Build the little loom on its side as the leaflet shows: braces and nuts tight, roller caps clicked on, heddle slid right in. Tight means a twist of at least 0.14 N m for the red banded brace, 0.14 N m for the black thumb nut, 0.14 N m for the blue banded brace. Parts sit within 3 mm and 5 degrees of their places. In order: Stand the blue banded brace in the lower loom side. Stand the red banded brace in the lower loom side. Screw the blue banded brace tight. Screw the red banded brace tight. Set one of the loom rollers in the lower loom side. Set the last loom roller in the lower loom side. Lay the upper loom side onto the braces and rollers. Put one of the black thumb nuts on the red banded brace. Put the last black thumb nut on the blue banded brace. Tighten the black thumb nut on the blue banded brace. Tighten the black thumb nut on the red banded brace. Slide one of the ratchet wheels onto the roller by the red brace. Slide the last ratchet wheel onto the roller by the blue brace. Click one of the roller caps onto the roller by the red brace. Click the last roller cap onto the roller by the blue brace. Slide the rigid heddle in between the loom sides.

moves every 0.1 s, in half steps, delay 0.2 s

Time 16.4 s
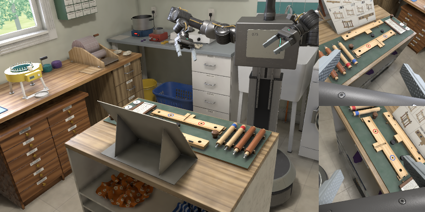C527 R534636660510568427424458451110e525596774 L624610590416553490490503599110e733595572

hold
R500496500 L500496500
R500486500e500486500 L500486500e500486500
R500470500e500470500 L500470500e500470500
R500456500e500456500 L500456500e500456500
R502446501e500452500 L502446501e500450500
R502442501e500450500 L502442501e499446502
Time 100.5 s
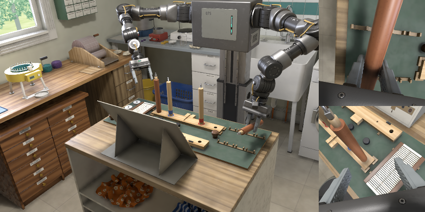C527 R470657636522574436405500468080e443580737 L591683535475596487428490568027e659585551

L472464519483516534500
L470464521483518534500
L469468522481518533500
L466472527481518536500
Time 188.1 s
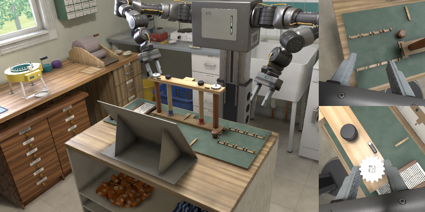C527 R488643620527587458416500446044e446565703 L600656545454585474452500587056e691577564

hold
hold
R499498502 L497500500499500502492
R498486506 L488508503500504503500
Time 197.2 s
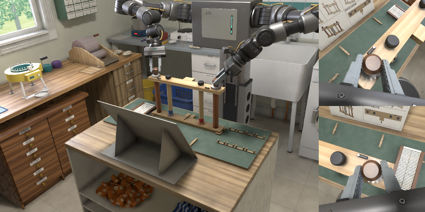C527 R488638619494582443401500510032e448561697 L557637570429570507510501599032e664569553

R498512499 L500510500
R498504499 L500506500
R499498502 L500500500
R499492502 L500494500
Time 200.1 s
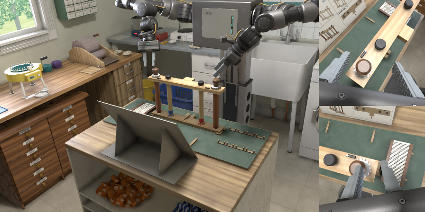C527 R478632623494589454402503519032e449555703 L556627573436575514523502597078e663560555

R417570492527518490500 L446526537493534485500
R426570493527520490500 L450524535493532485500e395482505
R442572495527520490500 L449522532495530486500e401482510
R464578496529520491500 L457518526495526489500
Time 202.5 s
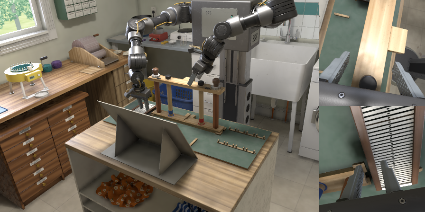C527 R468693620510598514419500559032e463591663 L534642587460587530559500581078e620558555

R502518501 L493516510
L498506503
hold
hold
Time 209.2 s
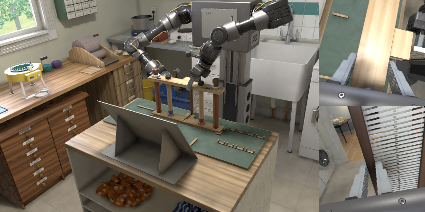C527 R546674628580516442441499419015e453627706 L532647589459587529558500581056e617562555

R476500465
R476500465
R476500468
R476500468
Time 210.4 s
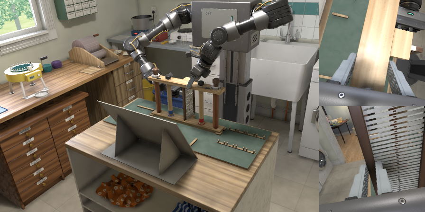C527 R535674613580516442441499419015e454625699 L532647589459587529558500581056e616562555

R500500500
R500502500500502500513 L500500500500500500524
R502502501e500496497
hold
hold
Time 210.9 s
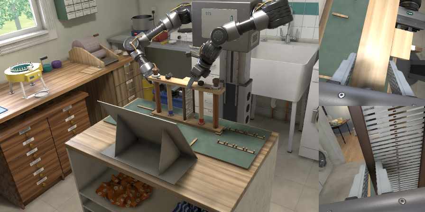C527 R535674613580516442441500419015e454625699 L532647589459587529558500581060e616562555

R499500502 L501498498
R494500505 L504490498
R483500513 L508478496
R467500525 L513458492
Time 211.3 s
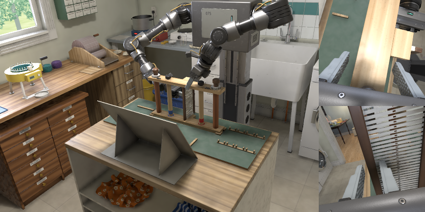C527 R535674613580516442441500419028e454624699 L532647588459587529558500581080e616562555

R452498539 L522440486
R441492554 L537434480e548452505
R436486565 L553442474
R432480574 L572456466
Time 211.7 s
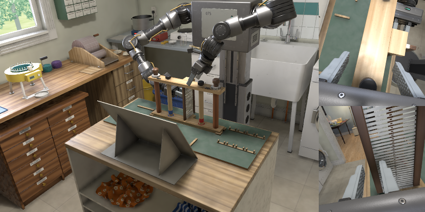C527 R529674617580516442441500419028e451622704 L534640587459586529558500581080e621557555

R430478580 L585470460
R431474581 L596480456
R437476578 L599486455
R452480559e493462554 L592486458
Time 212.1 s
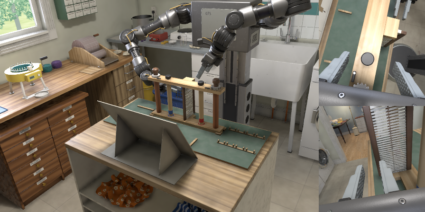C527 R516670631579516441441500419028e447615719 L547631581459586529558500581080e636552555

R469488539e495472534 L584488462
R485494517e498486513 L563490471
Re500498507 L542496479
R498500499 L520498490
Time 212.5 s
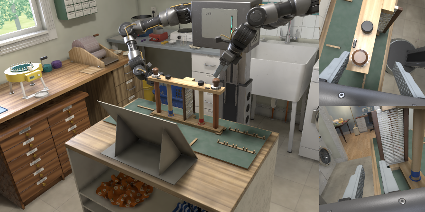C527 R506666643579516441441499419028e445607732 L565628573459586529558500581080e655552556

hold
hold
hold
hold
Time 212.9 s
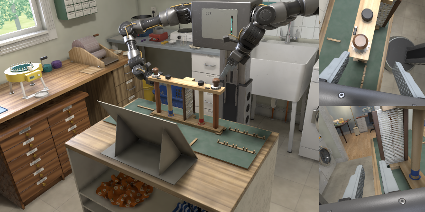C527 R505666644580516442441500419028e445607733 L571627570459586529558500581080e661553557

hold
hold
hold
hold
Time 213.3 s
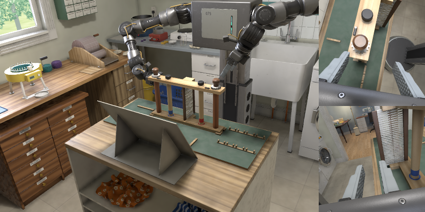C527 R505666644580516442441500419028e445607733 L570627570459587529558500581080e661552557

hold
hold
hold
hold
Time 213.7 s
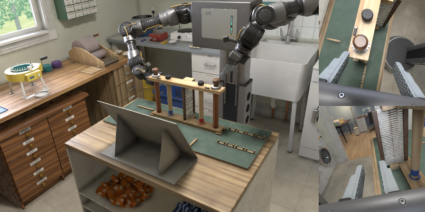C527 R505666644580516442441500419028e445607732 L570627570459587529558500581080e661552557

hold
hold
hold
hold
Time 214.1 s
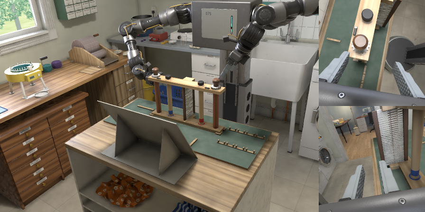C527 R505666644580516442441500419028e445607732 L570627570459587529558500581080e661552557

done
